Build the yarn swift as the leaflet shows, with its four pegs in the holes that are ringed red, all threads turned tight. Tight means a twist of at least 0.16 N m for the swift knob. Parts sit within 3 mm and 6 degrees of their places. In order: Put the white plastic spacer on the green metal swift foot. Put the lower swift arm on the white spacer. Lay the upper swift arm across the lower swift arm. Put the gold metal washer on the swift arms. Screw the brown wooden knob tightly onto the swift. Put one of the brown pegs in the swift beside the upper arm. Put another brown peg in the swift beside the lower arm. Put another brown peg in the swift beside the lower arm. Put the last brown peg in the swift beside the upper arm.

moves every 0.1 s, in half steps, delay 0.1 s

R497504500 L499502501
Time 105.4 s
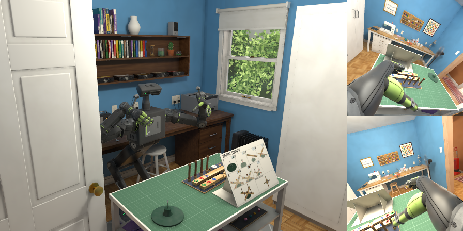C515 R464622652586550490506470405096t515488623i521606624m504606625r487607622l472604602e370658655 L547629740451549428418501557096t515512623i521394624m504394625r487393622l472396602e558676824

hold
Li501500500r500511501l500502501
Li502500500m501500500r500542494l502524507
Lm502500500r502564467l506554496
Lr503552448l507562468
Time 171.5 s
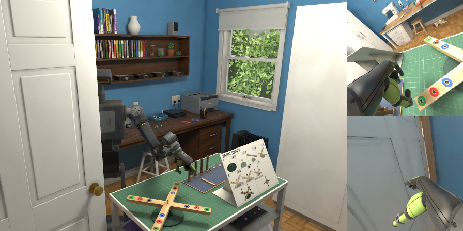C515 R333586575567550445453471417096t515488623i521606624m504606625r487607622l472604602e256623628 L516683601500600498406501535023t516479609i516427608m507456573r490460565l479461559e475683667

L556490597499508499500t500504499i500498500m500500501r500500501l500500501
L556490597500506500500t501502499
L556490597501506499500
L553490597501508499500t500501500
L553490597500508500500
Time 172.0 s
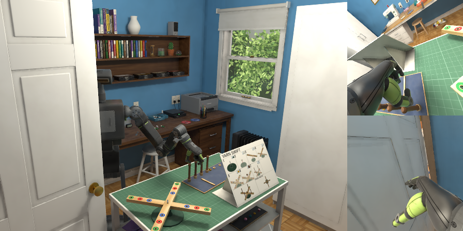C515 R333586575566550445453471417096t515488623i521606624m504606625r487607622l472604602e256623628 L533680629502600498410502542024t517480606i517426608m506456574r490460566l479461559e481684690

L555490596499506499500
L555492596500506497500
L553492597501508499500
L553494597501508499500
L553504594500510497500
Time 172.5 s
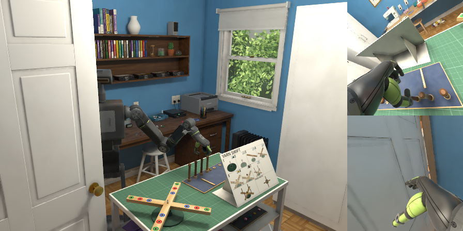C515 R333586575567550445453471417096t515488623i521606624m504606625r487607622l472604602e256623628 L547677655502600497413503549024t516480607i517426608m506456574r490460566l479461559e482682704

L553516591500510497500
L548536586500508497500
L542556575
L532576559
L522588541
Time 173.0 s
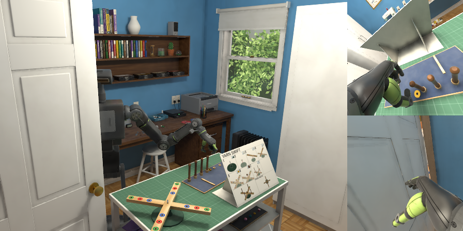C515 R333586576566550445453470417096t515488623i521606624m504606625r487607622l472604602e256623628 L560688677504600497416505554024t516480607i517426608m506456574r490460566l479461559e479682712

L512594525
L506592514
L501576504
L500550500
L499524499
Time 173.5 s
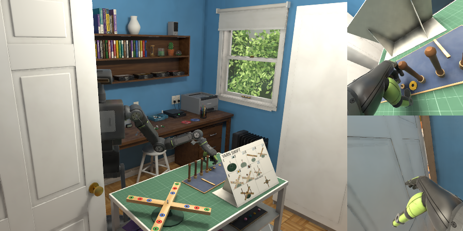C515 R333586575566550445453470417096t515488623i521606624m504606625r487607622l472604602e256623628 L562708680504600497416505554024t516480607i517426608m506456574r490460566l479461559e472686712

L499510499
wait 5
L499502499
hold
hold
hold
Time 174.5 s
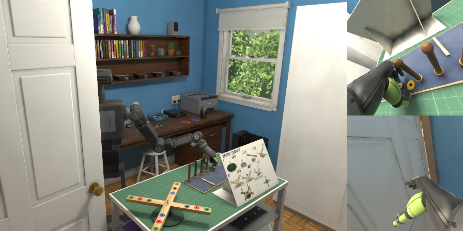C515 R333586575566550445453470417096t515488623i521606624m504606625r487607622l472604602e256623628 L561710680504600497416505554024t516480607i517426608m506456574r490460566l479461559e471687712

L499518499
L499534499
L499538499499500499500
L500530500
L499524501
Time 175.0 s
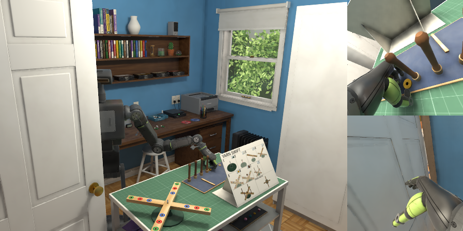C515 R333586575566550445453470417096t515488623i521606624m504606625r487607622l472604602e256623628 L561716680504600497416505554024t516480607i517426608m506456574r490460566l479461559e469689711

L500518500
L500512500
hold
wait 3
L500502500t501496500i501505500
L500500500
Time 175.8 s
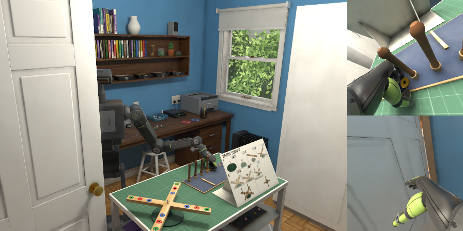C515 R333586575566550445453470417096t515488623i521606624m504606625r487607622l472604602e256623628 L561719680504600497416505554023t516480606i517427608m506456574r490460566l479461559e468689711

Li500505500
Lt500497500i500505500
Lt500497500i500505500
Li500505500
Lt501497500i500499500
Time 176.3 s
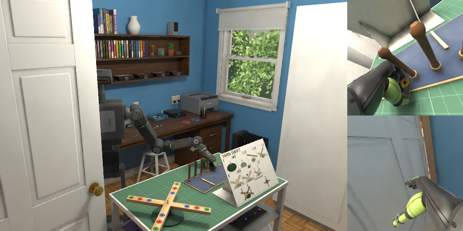C515 R333586575566550445453470417096t515488623i521606624m504606625r487607622l472604602e256623628 L561718680505600497416506554015t517475607i517434608m506456574r490460566l479461559e468689711

Lt500500499i500502499
Lt500498498i501504498m500500498r500500498l500500498
Lm500500497r500500497
Lt500496499i501505498m500500497l501500497
Li501506498m500500497r500500497
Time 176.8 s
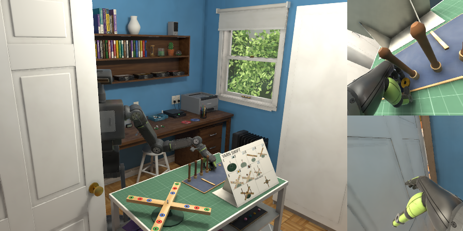C515 R333586575566550445453470417096t515488623i521606624m504606625r487607622l472604602e256623628 L561718680505600497416506554014t517475606i518434608m506456572r490460564l478461558e468689711

Lt500495499m500500497r500500497l501499498
Lt500495498i501507497m500500497l500500498
L500498500m500500497r500500497l500500498
L500490500m500500497l500500498
L501466499
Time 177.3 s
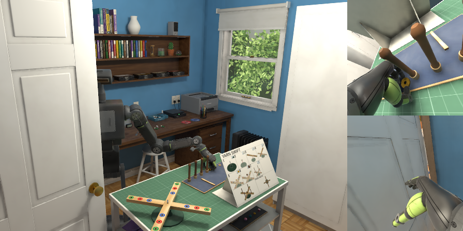C515 R333586575566550445453470417096t515488623i521606624m504606625r487607622l472604602e256623628 L561718680504600497416505554014t517474607i517434608m506456567r490460560l479460554e469689711

L501438499m500500497r500499498l500499498
L500412500
L499398499
L496394493m500499498r500499499l500499499e545472500
L493396485
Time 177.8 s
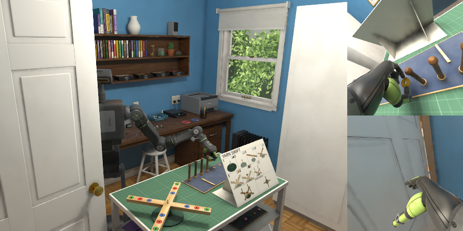C515 R333586576566550445453470417096t515488623i521606624m504606625r487607622l472604602e256623628 L561694679505600497416506554014t517474607i517434608m506456564r490459557l478459552e476684713

L484404468
L473416451r499499499l500499499
L461438431501500501500
L452462417
L450484409
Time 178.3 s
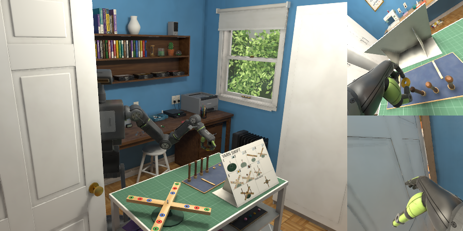C515 R333586575566550445453470417096t515488623i521606624m504606625r487607622l472604602e256623628 L554675667505600497416506554014t517474607i517434608m506455563r490458556l478458551e483679710

L447502406
L447512406
L448516407
L448516407
L447518406500502500500
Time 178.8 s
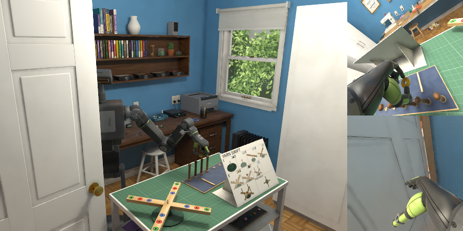C515 R333586575566550445453470417096t515488623i521606624m504606625r487607622l472604602e256623628 L539676639505600497416505553014t517474607i517434608m506455563r490458556l478458551e484681699

L447516409500506500500
L447516409500512500500
L447516409499520501500
L448516407497524500500
L448518407497526500500
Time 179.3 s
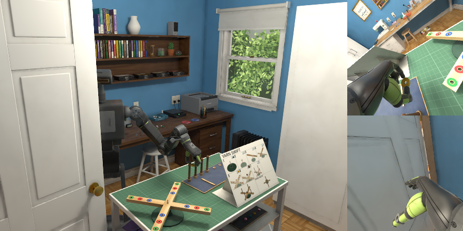C515 R333586575566550445453471417096t515488623i521606624m504606625r487607622l472604602e256623628 L525680614504600497424505564014t517474607i517434608m506455563r490458556l478458551e483682686

L447518409499526501500
L448516410499524501500
L447516409499524501500
L448516410499524501500
L448516410497524500500
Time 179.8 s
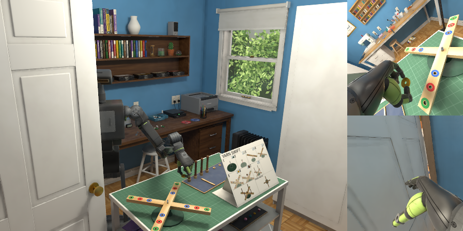C515 R333586575566550445453471417096t515488623i521606624m504606625r487607622l472604602e256623628 L511684588502600496440504580014t517474607i517434608m506455563r490458556l478458551e481681671

L450516409497524500500
L450516409499524501500
L447516409499524501500
L448516410497524500500
L455514420497520500500
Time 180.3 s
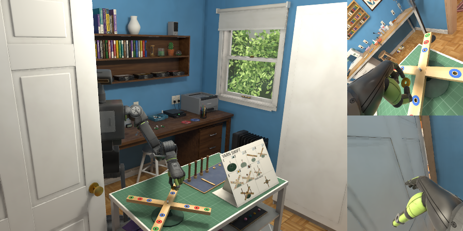C515 R333587575566550445453471417096t515488623i521606624m504606625r487607622l472604602e256623628 L497688563501600496459504591014t517474607i517434608m506455563r490458556l478458551e475676654

L464512437497518500500
L478516462
L491520486
L500516500
hold
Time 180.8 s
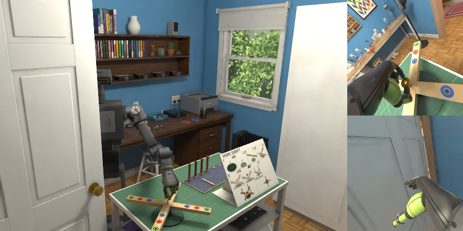C515 R332586575566550445453471417096t515488623i521606624m504606625r487607622l472604602e256623628 L491692553501600495467505594014t517474607i517434608m506455563r490458556l478458551e471674648

hold
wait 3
L501500504
hold
L501502504
hold
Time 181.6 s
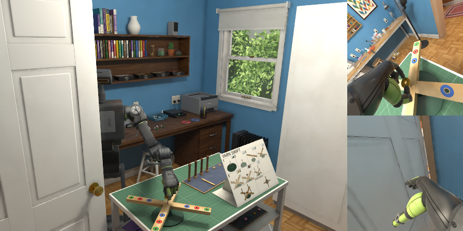C515 R333586575566550445453471417096t515488623i521606624m504606625r487607622l472604602e256623628 L491692553501600495467505594014t517474607i517434608m506455563r490458556l478458551e471675649

hold
hold
L506508503
L507514504
L506516503
L504510501
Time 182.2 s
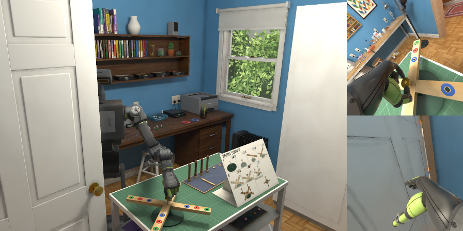C515 R333586575566550445453471417096t515488623i521606624m504606625r487607622l472604602e256623628 L492694554501600495467505594014t517474607i517434608m506455563r490458556l478458551e472675649

L503506503
hold
hold
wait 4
L500504500
L499506499501500499500
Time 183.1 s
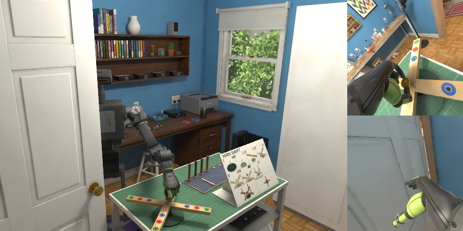C515 R333586575566550445453471417096t515488623i521606624m504606625r487607622l472604602e256623628 L492695554501600495467505594014t517474607i517434608m506455563r490458556l478458551e472675650

L497506500
L496506501
L499506501
L501504499t498495497r500499500
L504502499
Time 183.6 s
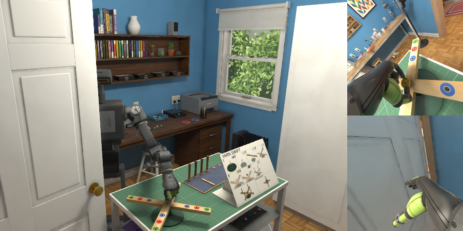C515 R332586575566550445453471417096t515488623i521606624m504606625r487607622l472604602e256623628 L492696553502600496467505594014t517474607i517434608m506455563r490458556l478458551e471675649

L506500500
L506502503
L504502504
L503504503
L501506501
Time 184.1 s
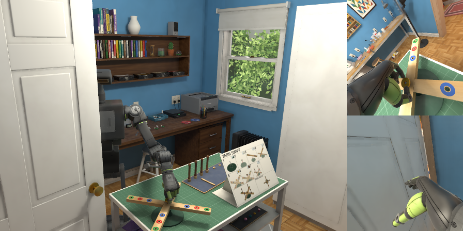C515 R332587575566550445453471417096t515488623i521606624m504606625r487607622l472604602e256623628 L492697553502600495467505594014t517474607i517434608m506455563r490457556l478458551e471675649

L501508501
hold
L501504501
hold
hold
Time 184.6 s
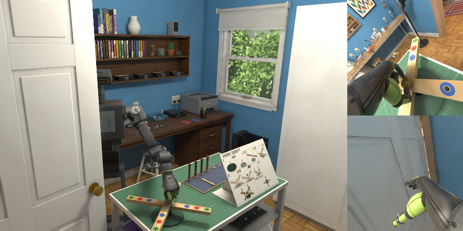C515 R332586575566550445453471417096t515488623i521606624m504606625r487607622l472604602e256623628 L492698553502600495467505594014t516474607i517434608m506455563r490457556l478458551e471676650

hold
L503510503
L503516503
L501518501
L501514501
L503510500
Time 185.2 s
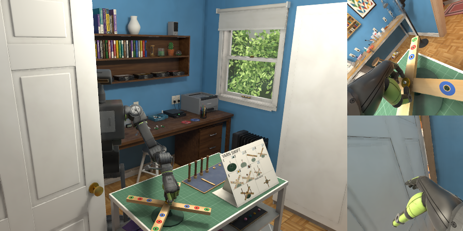C515 R332586575566550445453471417096t515488623i521606624m504606625r487607622l472604602e256623628 L492700553502600495467505594014t516474607i517434608m506455563r490457556l478458551e470677650

hold
hold
hold
Lt500496498i501505499
Lt500499499i500502499
Lt500501500i500499500
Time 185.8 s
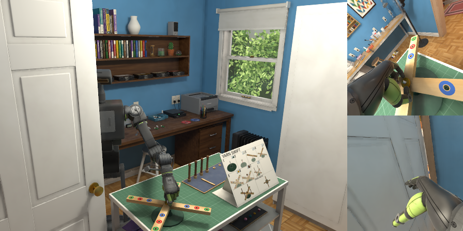C515 R332586575567550445453471417096t515488623i521606624m504606625r487607622l472604602e256623628 L492701553502600495467505594014t516474607i518434608m506455563r490457556l478458551e470676650

L501504501t499504500i499497499
Lt499506501i499494500
Lt499508500i499492500m500501505r500502503l501502503
Lt500504499m500501506r500503504l501503504
Lm500500506r500502506l500502504
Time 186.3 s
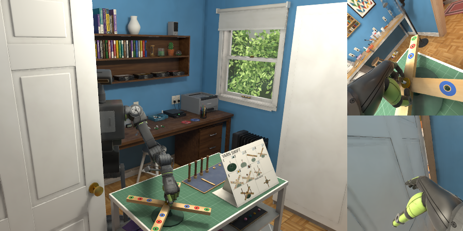C515 R333587575566550445453471417096t515488623i521606624m504606625r487607622l472604602e256623628 L492701553502600495467505594024t515481607i517427608m506456565r490458558l478459552e470677650

L501498504t501499500m500500506l501502503
L503486503t501499500m500500505r500500503l501502503
L501472501m500501504r500500502l501501503
L501466501r500500502
L501470501m500500501r500500502
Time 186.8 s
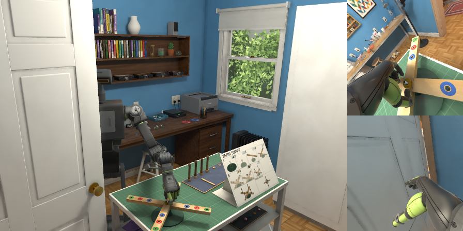C515 R333586575566550445453471417096t515488623i521606624m504606625r487607622l472604602e256623628 L492697553502600495467505594025t517481606i516425608m506457573r490460564l479462558e471675649

L501478501r500500502l500499501
L501488501
Ll500499501
L500500503
hold
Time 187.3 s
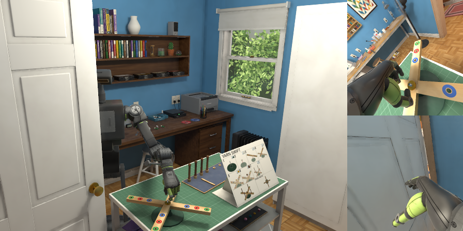C515 R333586575566550445453471417096t515488623i521606624m504606625r487607622l472604602e256623628 L492692553502600495467505594025t517481606i516425608m506456574r490460566l479461559e472674648

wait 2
Lt500502504i500497505m500500504
Lt502509513i501487515m499495523
Lt502520517i503476516m498478542
Lt499527512i505476510m497446545
Lt498522504i505486503m499448528
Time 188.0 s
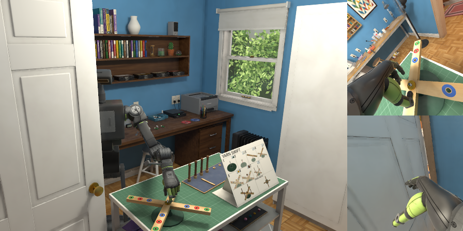C515 R333586575566550445453471417096t515488623i521606624m504606625r487607622l472604602e256623628 L492692553502600495467505594054t519495622i518406624m504446607r490460566l479461559e472674648

Lt498512500i505496501m503462509
Lt498505499i503497499m503482500
hold
hold
hold
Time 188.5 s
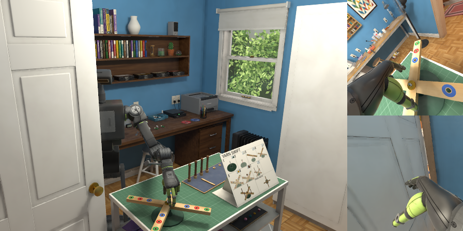C515 R333586575566550445453471417096t515488623i521606624m504606625r487607622l472604602e256623628 L492692553502600495467505594096t515512623i523398626m506394625r490460566l479461559e472674648

hold
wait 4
L519500521500496500500t500483502i500509500m500512500
L539500541500492500500
L557502562499488501500t500485501i500509500m500511500
L567502574499484501500t500490500i501508499m500512500
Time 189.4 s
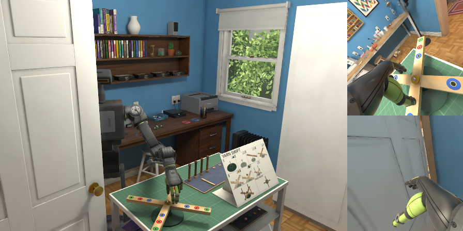C515 R332587575567550445453471417096t515488623i521606624m504606625r487607622l472604602e256623628 L497692559502600495463505593077t515498625i523407626m506405625r490460566l479461559e474675651

L573502580501482501500t500490500i501510500m500512500
L574502578501482501500t500495500i500510500m500512500
L574502578501482501500t500496500i500504500m500505500
L573502580501482501500i500504500m500505500
L574502581501482501500t500498500i500504500
